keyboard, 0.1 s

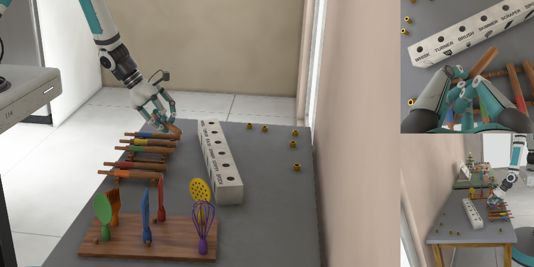R -98 566 1349, 60 79 -13, -78 55 -31, 16, tips 0 -10 142, -20 7 93, 10 17 152, -9 16 151, 13 4 121. Base. Camera 669, 0 41 91, 100 0 0

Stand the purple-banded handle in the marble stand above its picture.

> d4 r3 w4 i2 e3 l2 x16
